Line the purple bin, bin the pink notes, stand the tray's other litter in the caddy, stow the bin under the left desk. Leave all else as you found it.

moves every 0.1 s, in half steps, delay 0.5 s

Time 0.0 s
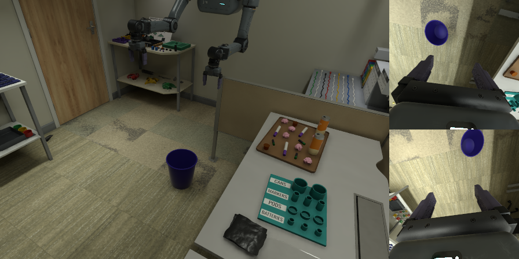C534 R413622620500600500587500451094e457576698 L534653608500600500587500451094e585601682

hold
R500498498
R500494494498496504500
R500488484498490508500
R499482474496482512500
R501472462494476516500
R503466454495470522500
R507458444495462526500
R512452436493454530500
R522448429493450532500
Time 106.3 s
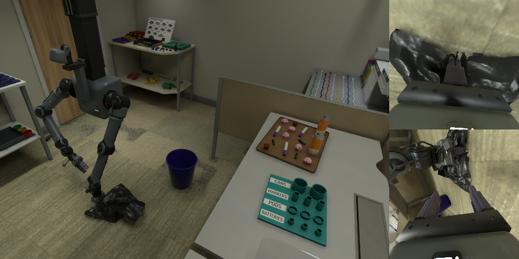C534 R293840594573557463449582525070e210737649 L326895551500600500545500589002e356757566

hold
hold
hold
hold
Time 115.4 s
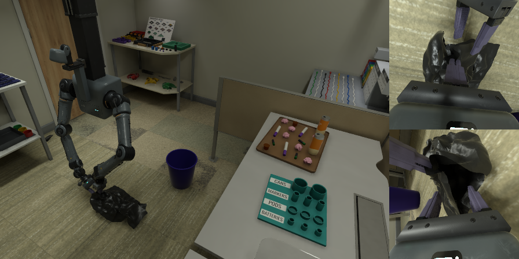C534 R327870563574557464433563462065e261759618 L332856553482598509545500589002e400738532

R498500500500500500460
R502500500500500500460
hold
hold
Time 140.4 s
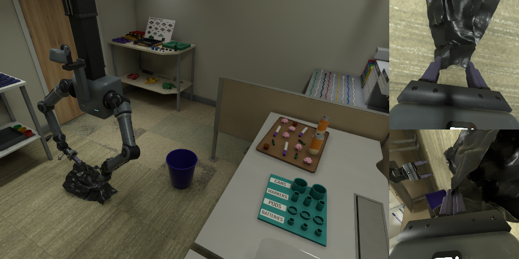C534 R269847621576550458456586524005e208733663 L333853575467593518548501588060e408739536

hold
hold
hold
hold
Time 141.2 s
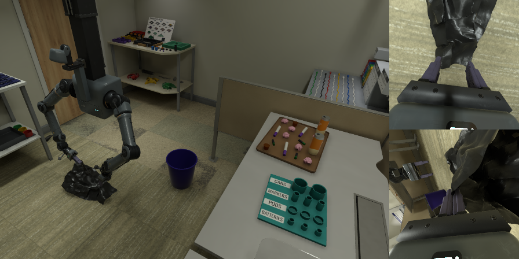C534 R269847621576550458456586524005e208733663 L333853575467593518548501588060e408739536

hold
hold
hold
hold
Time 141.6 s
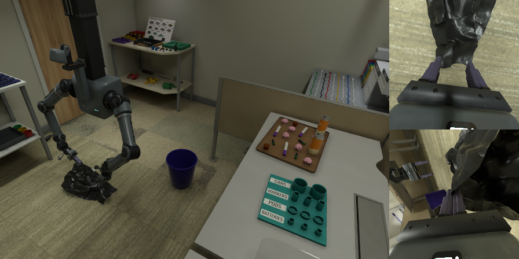C534 R269847621576550458456586524005e208733663 L332853575467593518548501588060e408739536

hold
hold
hold
hold
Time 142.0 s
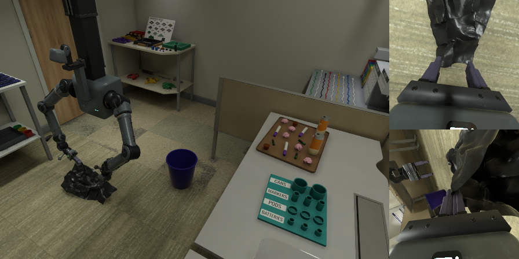C534 R269847621576550458456586524005e208733663 L332853575467593518548501588060e408739536

hold
hold
hold
hold
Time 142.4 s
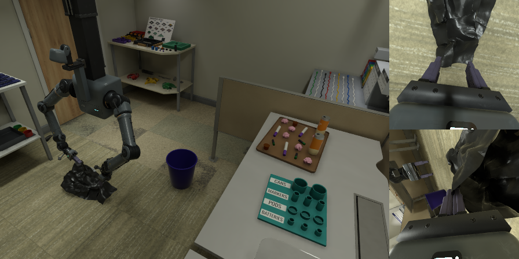C534 R269847621576550458456586524005e208733663 L333853575467593518548501588060e408739536

hold
hold
hold
hold
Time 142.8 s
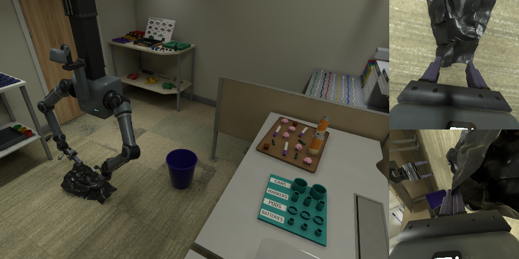C534 R269847621576550458456586524005e208733663 L332853575467593518548501588060e408739536

hold
hold
hold
hold
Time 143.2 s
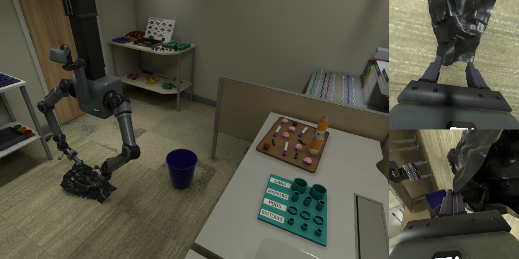C534 R269847621576550458456586524005e208733663 L332853575467593518548501588060e408739536

hold
hold
hold
hold
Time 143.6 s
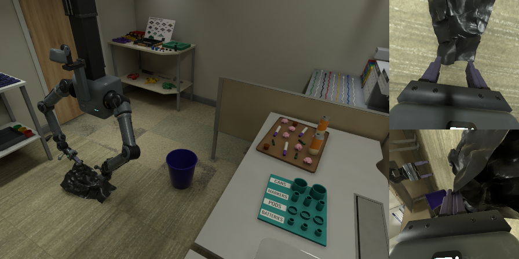C534 R269847621576550458456586524005e208733663 L332853575467593518548501588060e408739536

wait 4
L500500500514458492500
L500500500530418483500
L502500500534406481500
L502502500534404483500
L500500500534404483500
L500500500534404481500
L498500500534404481500
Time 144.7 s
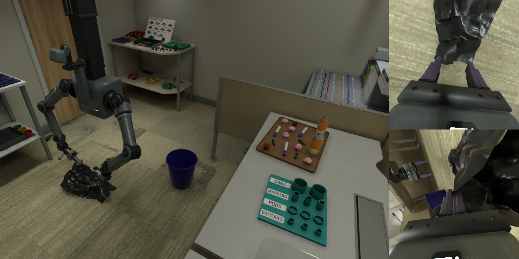C534 R269847621576550458456586524005e208733663 L332853575467593518520488597060e411741538

L500500500534404483500
L500500500534404483500
L500500500536404481500
L500500500536404481500
